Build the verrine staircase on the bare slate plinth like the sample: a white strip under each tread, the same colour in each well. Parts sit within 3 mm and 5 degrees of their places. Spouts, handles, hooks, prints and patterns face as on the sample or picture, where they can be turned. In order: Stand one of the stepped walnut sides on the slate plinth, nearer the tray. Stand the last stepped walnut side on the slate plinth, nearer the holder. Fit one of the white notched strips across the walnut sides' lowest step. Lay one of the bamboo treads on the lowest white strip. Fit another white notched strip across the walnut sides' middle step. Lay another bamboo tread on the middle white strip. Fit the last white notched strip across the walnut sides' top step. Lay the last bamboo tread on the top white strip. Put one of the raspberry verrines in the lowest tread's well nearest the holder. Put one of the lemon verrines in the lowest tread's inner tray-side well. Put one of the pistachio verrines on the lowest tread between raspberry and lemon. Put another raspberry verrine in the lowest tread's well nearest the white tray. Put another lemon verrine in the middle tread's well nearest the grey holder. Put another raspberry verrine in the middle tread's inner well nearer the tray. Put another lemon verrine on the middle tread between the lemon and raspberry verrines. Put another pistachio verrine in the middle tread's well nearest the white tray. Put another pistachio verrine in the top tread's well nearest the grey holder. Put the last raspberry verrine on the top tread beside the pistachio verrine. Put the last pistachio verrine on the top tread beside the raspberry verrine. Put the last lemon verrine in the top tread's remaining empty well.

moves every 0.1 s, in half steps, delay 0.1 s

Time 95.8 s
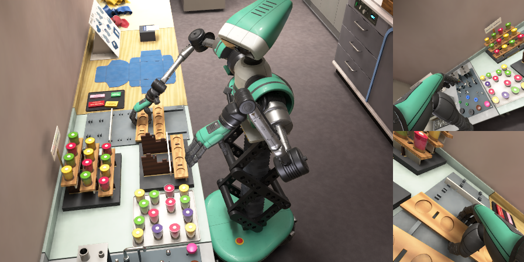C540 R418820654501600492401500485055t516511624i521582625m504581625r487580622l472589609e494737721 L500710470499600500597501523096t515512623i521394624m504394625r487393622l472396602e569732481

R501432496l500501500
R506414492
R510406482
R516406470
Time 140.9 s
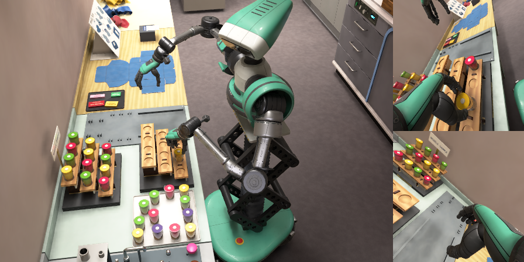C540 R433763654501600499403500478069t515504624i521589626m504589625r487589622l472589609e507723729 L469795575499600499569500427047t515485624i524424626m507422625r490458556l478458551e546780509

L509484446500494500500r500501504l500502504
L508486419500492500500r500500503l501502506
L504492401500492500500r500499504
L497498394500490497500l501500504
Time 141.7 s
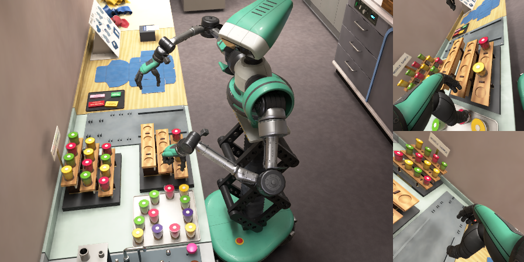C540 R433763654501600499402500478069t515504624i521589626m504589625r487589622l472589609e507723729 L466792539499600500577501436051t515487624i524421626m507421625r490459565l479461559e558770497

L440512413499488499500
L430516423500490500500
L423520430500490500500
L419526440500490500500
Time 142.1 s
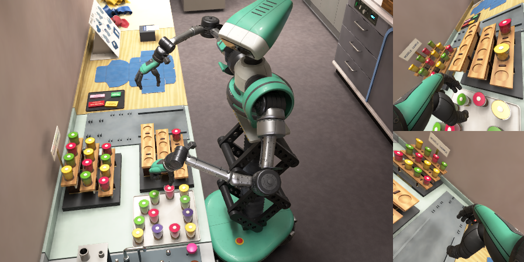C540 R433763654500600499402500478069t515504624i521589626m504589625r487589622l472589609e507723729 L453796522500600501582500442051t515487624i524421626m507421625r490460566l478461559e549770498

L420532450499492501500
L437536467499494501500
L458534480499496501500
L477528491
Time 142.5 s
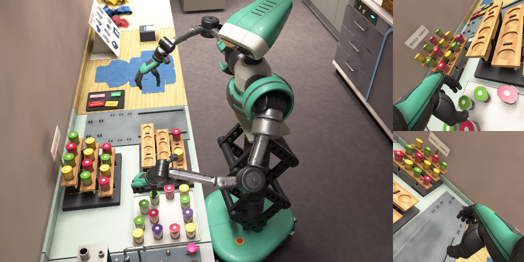C540 R433763654501600499403500478069t515504624i521589626m504589625r487589622l472589609e507723729 L438803512501600502585500447051t515487624i524421626m507421625r490460566l478461559e537770502

L492518497
L499510501
L500506500
hold
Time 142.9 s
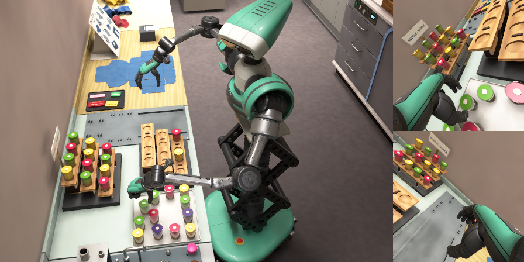C540 R433763654501600499403500478069t515504624i521589626m504589625r487589622l472589609e507723729 L436806512500600501585500447051t515487624i524421626m507421625r490460566l478461559e536770503

hold
hold
L500510500500498500500
L500522500
L500528500
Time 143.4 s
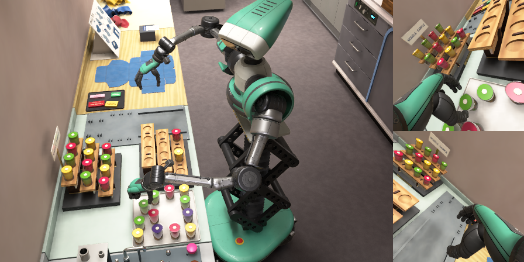C540 R433763654501600499403500478069t515504624i521589626m504589625r487589622l472589609e507723729 L436808511500600501585500448051t515487624i524421626m507421625r490460566l478461559e537771503

L500528500t500497500i500503500m500503500
L500524500t500495500i500505500m500505500
L501516501t500495500i500505500m500505500
L501508501t500495500i500506500m500505500
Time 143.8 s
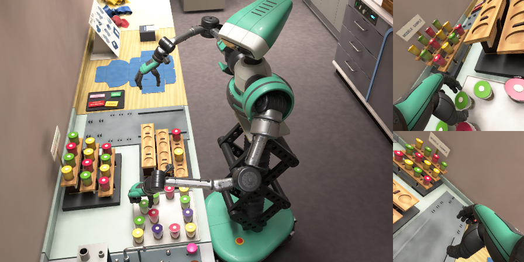C540 R433763654501600499403500478069t515504624i521589626m504589625r487589622l472589609e507723729 L436814511500600501585500448045t515483624i524424626m507424625r490460566l478461559e537772504

L500502500t500496500i500506500m500505500
Lt500501500i500506500m500501500
Lt500497499i499502499m500501499
Lt501491499i499502499m499503499r500500498l500500499
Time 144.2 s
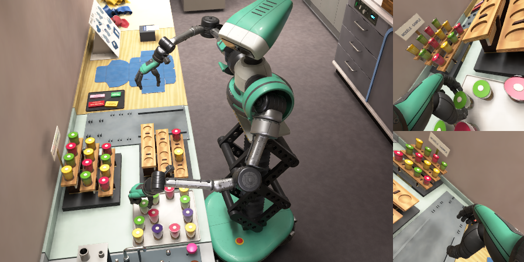C540 R433763654501600499403500478069t515504624i521589626m504589625r487589622l472589609e507723729 L436814512500600501585500448040t515483625i524429626m507427626r490460566l478461559e537772505

Lt501489498r500500497l501500497
L500496500t501491499
L501478501i500505499m500505499r500500497l501499497
L503456503r500500497l501499497
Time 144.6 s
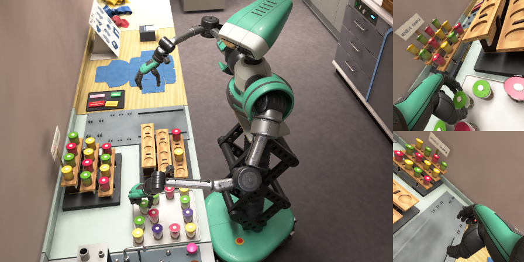C540 R433763654501600499403500478069t515504624i521589626m504589625r487589622l472589609e507723729 L436814512500600501585500448039t515480624i524427625m506427625r491460563l479461557e537772504

L507434507
L515422516500502500500t500491499r499500497l500500498
L525416529500504500500t500490498l500500498
L533420543500506500500t500489498i499505499m500505498r500499497
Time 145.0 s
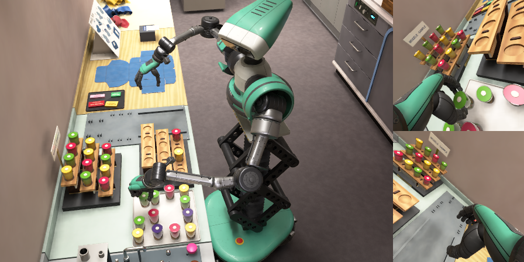C540 R433763654501600499403500478069t515504624i521589626m504589625r487589622l472589609e507723729 L438800514500600501585500447038t515481624i524428625m506427625r490460560l479460554e539769501

L543430556500506500500t501488498i499506499m500506498r500499498l500499498
L550442568501508499500r500499498
L554454581501508499500r500499499
L554464590501508499500l500499499
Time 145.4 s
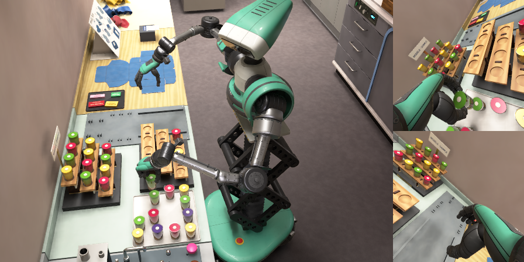C540 R433763654501600499403500478069t515504624i521589626m504589625r487589622l472589609e507723729 L447786526500600501582501443038t515481624i524428625m506428625r490459557l479459552e543768499

L551476595501510499500
L547484600501512499500r499499499
L543488604501510499500
L537492606501510499500
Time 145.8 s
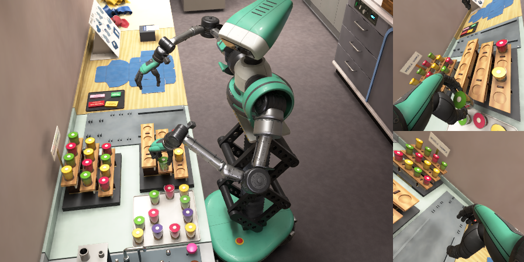C540 R433763654501600499403500478069t515504624i521589626m504589625r487589622l472589609e507723729 L458781547500600501578501437038t515481624i524428625m506428625r490458556l478458551e544770500

L530492608500510500500
L526492609500510500500
L519498608500510500500
L512508603500510500500
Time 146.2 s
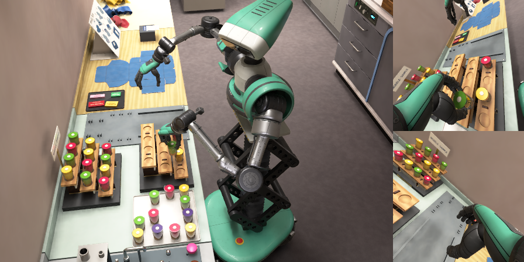C540 R433763654501600499403500478069t515504624i521589626m504589625r487589622l472589609e507723729 L464780567500600500574500433038t515481624i524428625m506428625r490458556l478458551e538773505

L508522591501508499500
L505536576503508500500
L502548557
L500554537
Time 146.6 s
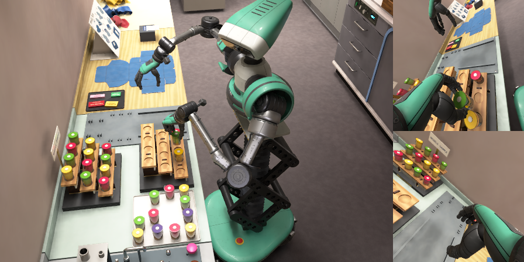C540 R433763654501600499403500478069t515504624i521589626m504589625r487589622l472589609e507723729 L467786588501600501569500428038t515481624i524428625m506428625r490458556l478458551e531778515

L500550520500502500500
L500540508
L500526503
L500514500
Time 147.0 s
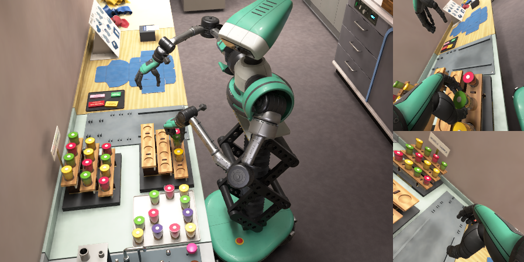C540 R433763654501600499403500478069t515504624i521589626m504589625r487589622l472589609e507723729 L467796592501600500568500427038t515481624i524428625m506428625r490458556l478458551e534781517

hold
hold
hold
L500500500t500488498r500499500
L500504500501500501500
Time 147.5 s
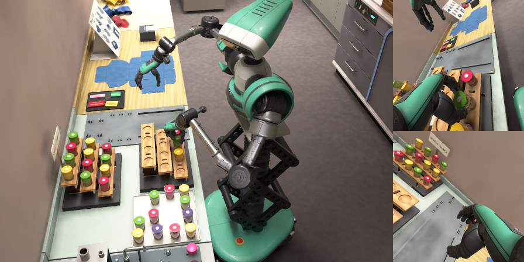C540 R433763654501600499403500478069t515504624i521589626m504589625r487589622l472589609e507723729 L467797592501600500568500427038t515481624i524428625m506428625r490458556l478458551e534781516

L501506499
L503506500
L501506501499500501500
L500506500
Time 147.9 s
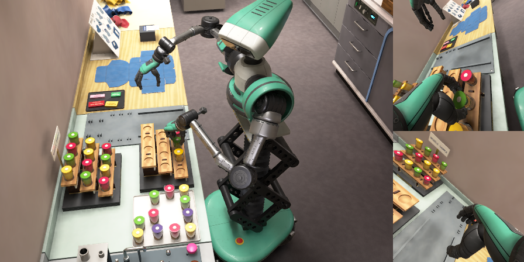C540 R433763654501600499403500478069t515504624i521589626m504589625r487589622l472589609e507723729 L467798592500600501568501427038t514481624i524428625m506427625r490457556l478458551e536781516

L500506500
L500508500
L500508500
L500508500
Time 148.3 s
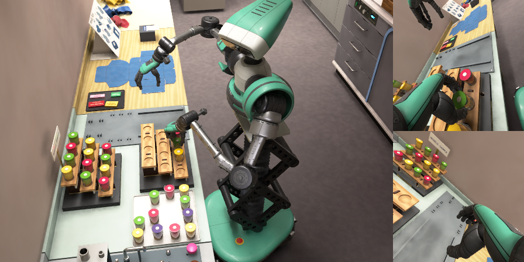C540 R433763654501600499403500478069t515504624i521589626m504589625r487589622l472589609e507723729 L467800592500600500568500427038t514481624i524428625m506427625r490457556l478458551e536782516

hold
L501502499
hold
hold
hold
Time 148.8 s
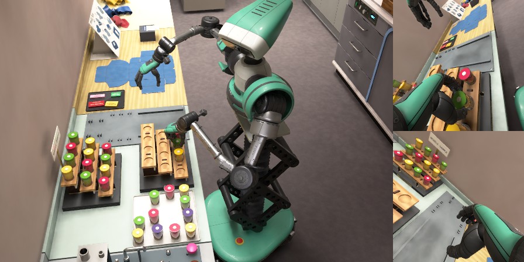C540 R433763654501600499403500478069t515504624i521589626m504589625r487589622l472589609e507723729 L467801592500600500568501427038t514481624i524428625m506427625r490457556l478458551e537782516

hold
Lt500494499i499503499m500503499
L500500500t501500500i500501500m500501500e503506506
Lt500501500i500499500m500499500
L500496500t500502500i500498500m500498500
L500482500t500502500i500497500m500497500
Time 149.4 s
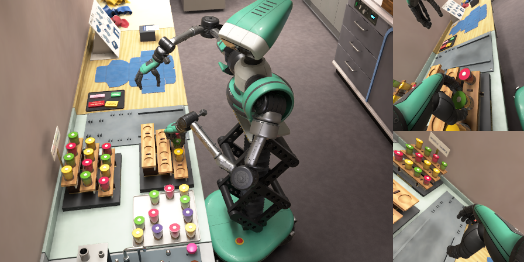C540 R433763654501600499403500478069t515504624i521589626m504589625r487589622l472589609e507723729 L467801592500600500568500427041t514482624i524427625m506426625r490457556l478458551e537782517

L501468499t500503500i500497500m500497500
L501466496t500504500i500495500m500496500r500502503l500501503
L503474486t501502500r500503504
L506476463500498500500r500502506l501502506
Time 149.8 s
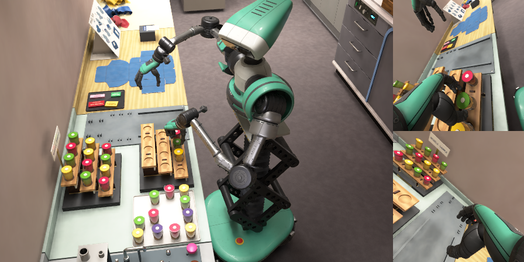C540 R433763654501600499403500478069t515504624i521589626m504589625r487589622l472589609e507723729 L467795590500600500568501427049t514486624i524422625m506422625r490459559l478459553e535781516

L509478438500496500500m500499500r500500504
L511484411500496500500r500500503l500500503
L510490395501494499500r500500502l500500502
L505496388501494499500r500500502l500500502
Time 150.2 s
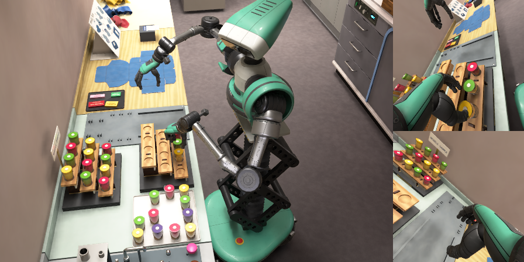C540 R433763654501600499403500478069t515504624i521589626m504589625r487589622l472589609e507723729 L469791573499600501571501430050t515486624i524421625m506421625r490460563l478460557e544776505

L500502385499494499500r500500502
L493506387499494499500r500500502
L488506388500494500500l501500501e544470471
L480508388500494500500
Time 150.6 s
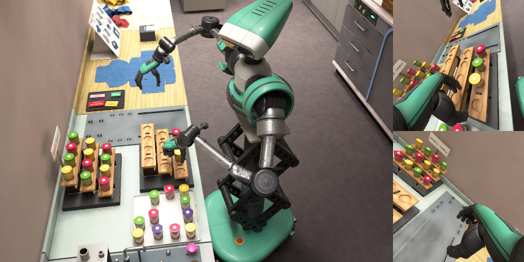C540 R433763654501600499403500478069t515504624i521589626m504589625r487589622l472589609e507723729 L467791549499600501574501433050t515486624i524421625m506421625r490460566l478461559e555768496

L476510389499494499500
L471510391499494499500
L466512391500494500500
L459514395500494500500
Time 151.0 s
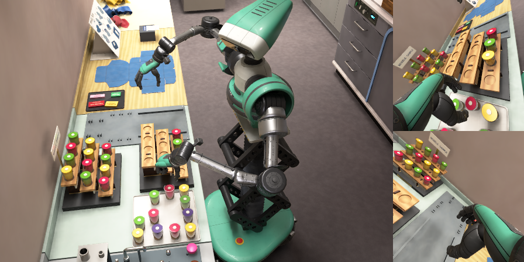C540 R433763654501600499403500478069t515504624i521589626m504589625r487589622l472589609e507723729 L460794526500600501577501436050t515486624i524421625m506421625r490460566l479461560e557764493

L456518398500494500500
L454526405499494499500
L454534413497494500500
L463536436
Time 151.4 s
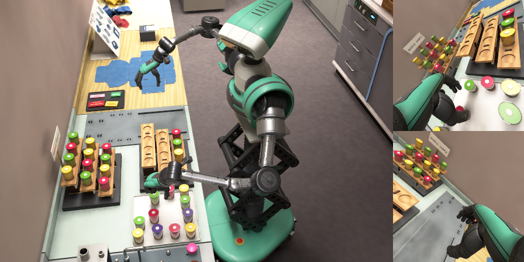C540 R433763654500600499403500478069t515504624i521589626m504589625r487589622l472589609e507723729 L451799505500600502579501439050t515486624i524421625m506421625r490460566l479461560e549765494

L474536459499498501500
L486530480
L494520491
L499512499
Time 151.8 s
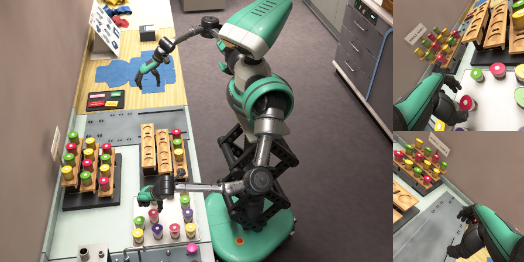C540 R433763654501600499403500478069t515504624i521589626m504589625r487589622l472589609e507723729 L447805499500600501580501440050t515486624i524421625m506421625r490460566l479461560e546766496

L500506500500498500500
L500502500
hold
hold
L500510500
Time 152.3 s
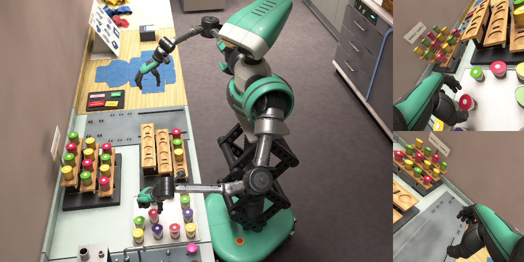C540 R433763654501600499403500478069t515504624i521589626m504589625r487589622l472589609e507723729 L447806499500600502580501440050t515486624i524421625m506421625r490460566l479461560e546766496

L499522499
L500528500
L500528500t500497500i500503500m500503500
L500524500t500495500i500505500m500505500
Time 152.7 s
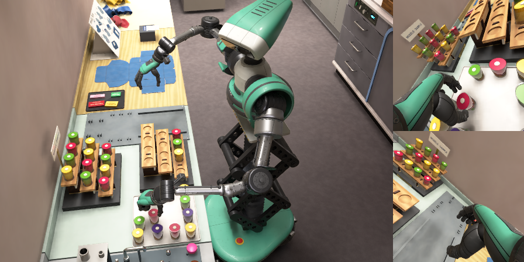C540 R433763654501600499403500478069t515504624i521589626m504589625r487589622l472589609e507723729 L447812499500600502580501441049t515486624i524421625m506421625r490460566l479461560e546768497

L500516500t500495500m500505500
Lt500496500i500505500m500505500
L501502501t500496500i500505500m500505500
Lt500501500i500501500m500505500
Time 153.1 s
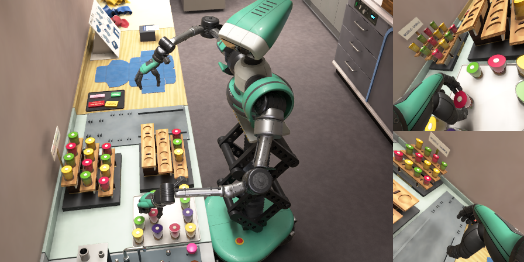C540 R433763654501600499403500478069t515504624i521589626m504589625r487589622l472589609e507723729 L447814499500600502580501441040t515482624i524426625m506426625r490460566l479461560e546768498

Lt500497500m500501500
Lt501491499i499502500m500502499r500500498l500500498
Lt501488498i499504499r500500497
L501498499t501492499i499503500l500500497
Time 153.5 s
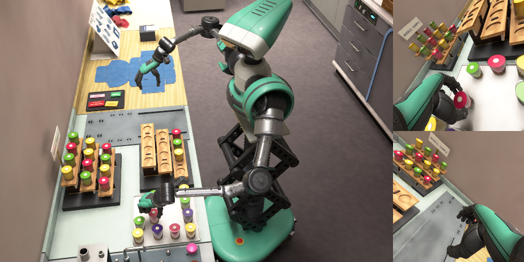C540 R433763654501600499403500478069t515504624i521589626m504589625r487589622l472589609e507723729 L447814499500600501580501441039t515480624i524427625m506427625r490460564l479461558e546768498

L501484499t500492499i500505499m500505499r500500497
L503466503r500500497l501499498
L511450509t500492499l501499498
L524444516499502499500t500491499r500500497l501499498
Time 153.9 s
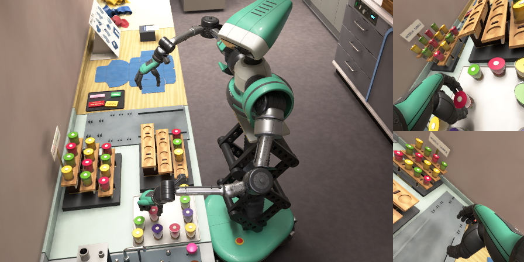C540 R433763654501600499403500478069t515504624i521589626m504589625r487589622l472589609e507723729 L448808500500600501580501440038t515481624i524427625m506428625r490460561l479460555e547767496

L544444527t500489498i499505499l500500498
L556448540500504500500t501488498i499506499m500506498r500499497l500500498
L566456553500506500500l500500498
L569466564501508499500r500499498l500499498
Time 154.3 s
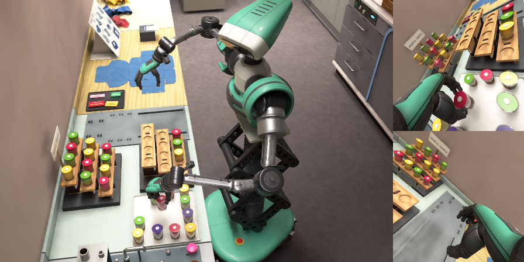C540 R433763654501600499403500478069t515504624i521589626m504589625r487589622l472589609e507723729 L459797508500600500579500438038t515480624i524427625m506428625r490459558l479459553e558762492

L564476577501508499500r500499498
L554482587503508500500
L543490592503508500500
L531496598501510499500t500488498r499499499
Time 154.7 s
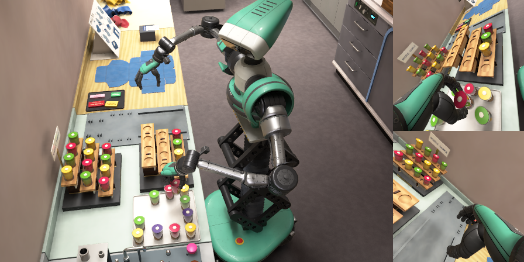C540 R433763654501600499403500478069t515504624i521589626m504589625r487589622l472589609e507723729 L471793525500600501575501434038t515480624i524428625m506428625r490458556l478459551e567760490

L517500601501510499500
L506504603501508499500
L493508602500508500500
L485510596500506500500
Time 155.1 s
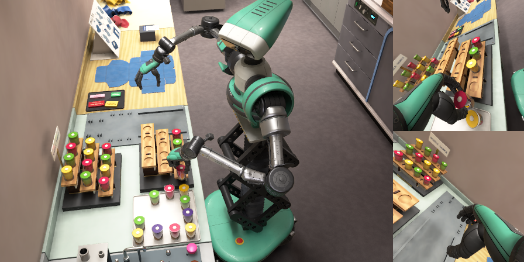C540 R433763654501600499403500478069t515504624i521589626m504589625r487589622l472589609e507723729 L473794546501600500570500429038t515480624i524428625m506428625r490457556l478459551e561765493

L487508566501504501500
L493508532501502501500
L497506508
hold
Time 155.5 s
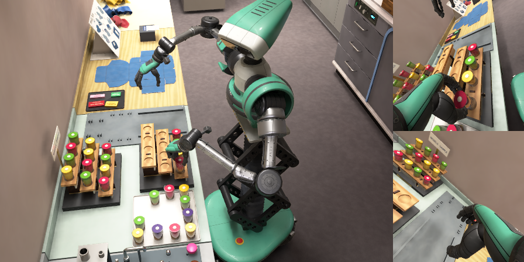C540 R433763654501600499403500478069t515504624i521589626m504589625r487589622l472589609e507723729 L471796556500600501569500428038t515480624i524428625m506428625r490457556l478459551e556770497

hold
hold
L500500500
hold
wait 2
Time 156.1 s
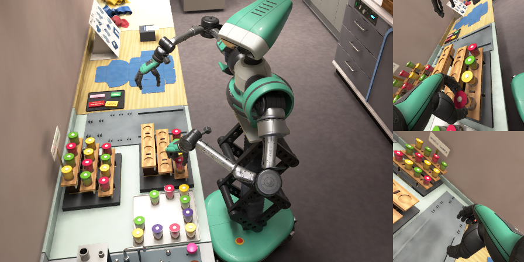C540 R433763654501600499403500478069t515504624i521589626m504589625r487589622l472589609e507723729 L471797556500600501569500428038t515480624i524428625m506428625r490457556l478459551e556770497

L500502500
L500506500
L501508501
L501508501
L500506500
